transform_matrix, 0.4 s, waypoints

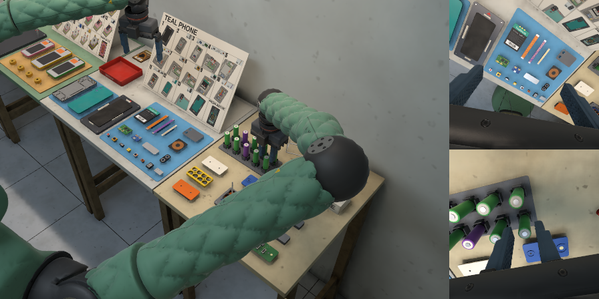R 768 -401 876, 1 0 -100, -35 -94 0, 30. L 846 56 1096, 0 0 -100, 0 -100 0, 110. Camera -189 -636 1882, 66 26 -71, 37 -93 0
right matrix: 0.936 -0.353 0.005 0.768 -0.353 -0.936 0.000 -0.401 0.005 -0.002 -1.000 0.876; gripper: 0.030
left matrix: 1.000 0.000 -0.002 0.846 0.000 -1.000 0.003 0.056 -0.002 -0.003 -1.000 1.096; gripper: 0.110

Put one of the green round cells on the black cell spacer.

right matrix: 0.933 -0.361 0.001 0.768 -0.361 -0.933 -0.003 -0.401 0.002 0.002 -1.000 0.876; gripper: 0.010
left matrix: 1.000 0.000 0.000 0.846 0.000 -1.000 0.002 0.057 0.000 -0.002 -1.000 1.096
